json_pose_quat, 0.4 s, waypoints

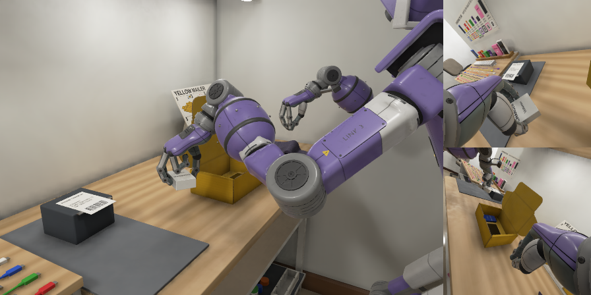R 471 -217 942, 13 11 -98, 76 63 17, 0, tips 13 40 123, 22 48 125, 4 50 125, -12 51 122. L 569 293 905, 7 -7 -99, -62 -78 1, 45, tips 15 -15 124, 24 -76 125, 6 -75 125, -10 -43 56. Base. Camera 84 930 1214, 48 -83 -28, -86 -50 0
{"right": {"position": [0.471, -0.217, 0.942], "rotation": [0.035, 0.425, 0.901, 0.080], "gripper": 0.000, "thumb": [0.013, 0.040, 0.123], "index": [0.022, 0.048, 0.125], "middle": [0.004, 0.050, 0.125], "ring": [-0.012, 0.051, 0.122]}, "left": {"position": [0.569, 0.293, 0.905], "rotation": [0.022, 0.943, -0.329, 0.047], "gripper": 0.045, "thumb": [0.015, -0.015, 0.124], "index": [0.024, -0.076, 0.125], "middle": [0.006, -0.075, 0.125], "ring": [-0.010, -0.043, 0.056]}, "base": [0.000, 0.000, 0.000]}

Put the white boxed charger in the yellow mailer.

{"right": {"position": [0.471, -0.217, 0.941], "thumb": [0.014, 0.042, 0.122], "index": [0.022, 0.050, 0.125], "middle": [0.004, 0.049, 0.125], "ring": [-0.012, 0.052, 0.122]}, "left": {"position": [0.567, 0.199, 0.912], "rotation": [0.035, 0.844, -0.534, 0.042], "gripper": 0.031, "thumb": [0.016, -0.030, 0.122], "index": [0.023, -0.068, 0.124], "middle": [0.006, -0.068, 0.123], "ring": [-0.011, -0.042, 0.056]}}
